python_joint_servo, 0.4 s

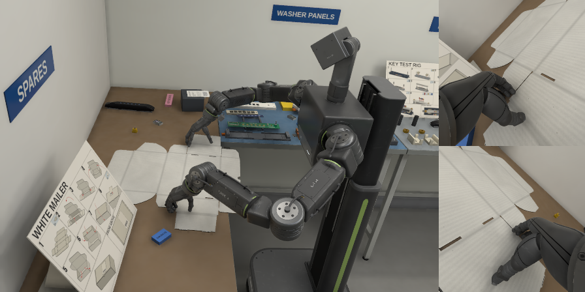R joints 37 64 -43 114 58 -67 36, 493 -267 820, -13 10 -99, 98 15 -11, 81, tips 13 -10 103, 18 89 104, 5 90 105, -11 90 102, -24 88 86. L joints 60 46 -65 97 62 -64 28, 562 167 816, -15 -7 -99, -93 36 11, 41, tips 13 -12 104, 17 -64 105, 4 -67 105, -11 -67 102, -23 -69 92. Torso joints 636. Base. Camera 573 1240 1709, -9 -85 -51, -99 6 8
right.servo_j([0.653, 1.110, -0.758, 1.984, 1.015, -1.163, 0.629])
right.gripper.move(0.081)
right.move_thumb(0.013, -0.010, 0.103)
right.move_index(0.018, 0.089, 0.104)
right.move_middle(0.005, 0.090, 0.105)
right.move_ring(-0.011, 0.090, 0.102)
right.move_little(-0.024, 0.088, 0.086)
left.servo_j([1.043, 0.808, -1.139, 1.685, 1.087, -1.109, 0.489])
left.gripper.move(0.041)
left.move_thumb(0.013, -0.012, 0.104)
left.move_index(0.017, -0.064, 0.105)
left.move_middle(0.004, -0.067, 0.105)
left.move_ring(-0.011, -0.067, 0.102)
left.move_little(-0.023, -0.069, 0.092)
torso.move(0.636)
base.move(0.000, 0.000, 0.000)

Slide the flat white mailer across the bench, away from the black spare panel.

right.servo_j([0.639, 1.109, -0.764, 2.025, 0.994, -1.178, 0.678])
right.gripper.move(0.073)
right.move_middle(0.004, 0.081, 0.107)
left.servo_j([1.040, 0.824, -1.136, 1.669, 1.119, -1.108, 0.444])
left.gripper.move(0.040)
left.move_index(0.017, -0.065, 0.105)
left.move_middle(0.003, -0.067, 0.106)
